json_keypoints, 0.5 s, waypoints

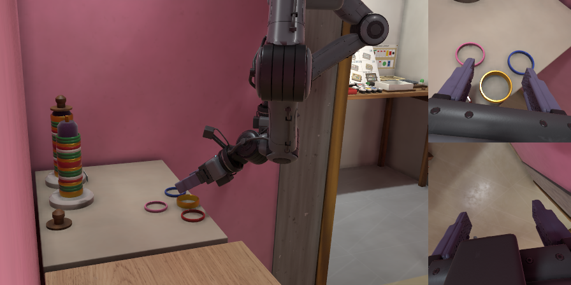R 79 -215 39, 0 0 -100, 0 -100 0, 94. L 257 178 64, 79 -21 -57, -25 -97 0, 72. Base. Camera 28 1309 519, 14 -95 -29, -99 -15 3
{"right": {"points": [79.3, -214.9, 158.7, 79.3, -157.9, 38.7, 79.3, -271.9, 38.8]}, "left": {"points": [161.7, 202.9, 132.6, 245.3, 133.7, 63.9, 268.7, 222.4, 64.1]}, "base": [0.0, 0.0, 0.000]}

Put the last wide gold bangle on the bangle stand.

{"right": {"points": [80.0, -214.8, 159.4, 80.0, -157.8, 39.4, 79.9, -271.8, 39.4]}, "left": {"points": [158.7, 201.5, 127.5, 242.4, 132.5, 58.7, 265.6, 221.3, 59.0]}, "base": [-0.1, 0.1, 0.000]}
